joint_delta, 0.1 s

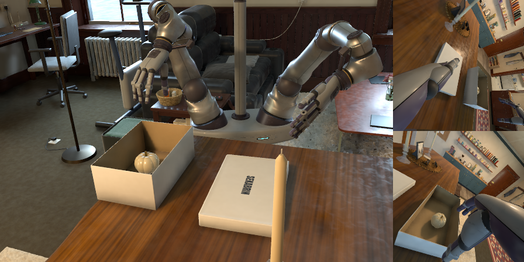R joints -16 -2 114 -66 53 75, 472 -339 219, 12 -8 -99, 85 -51 15, 103, tips 16 -8 137, 28 111 138, 5 111 138, -17 112 134. L joints -5 39 52 43 76 33, 585 65 230, -37 -92 -13, -79 24 56, 33, tips 61 -114 82, 33 -159 106, 5 -170 111, -22 -161 105. Camera 1652 -206 658, -90 0 -44, 2 100 -6

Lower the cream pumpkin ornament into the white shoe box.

R467472510518542496502t500499500i500500500m500500500r500500500 L500499501500499500501i500500500m500500500r500500501
